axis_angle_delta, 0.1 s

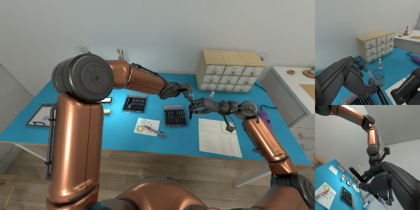R 454 -124 971, 12 75 -65, 9 65 76, 10, tips 13 27 105, 20 48 106, 5 50 106, -8 33 55. L 548 -131 971, -5 -66 -75, -99 13 -5, 13, tips 14 -21 91, 14 -57 91, 5 -37 57, -9 -35 51. Camera 58 6 1458, 65 5 -76, 8 -100 0

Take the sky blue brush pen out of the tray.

right position: 0.0 0.0 0.0; gripper: 0.0; thumb: 0.0 0.9 -0.3; index: -0.1 -0.2 -0.1; middle: 0.0 -0.5 -0.1; ring: 0.0 0.0 -0.2
left position: 0.0 0.0 0.0; gripper: 1.0; thumb: 0.0 -0.2 -0.1; index: 0.1 0.3 -0.1; middle: 0.0 0.0 0.0; ring: 0.0 0.0 0.0
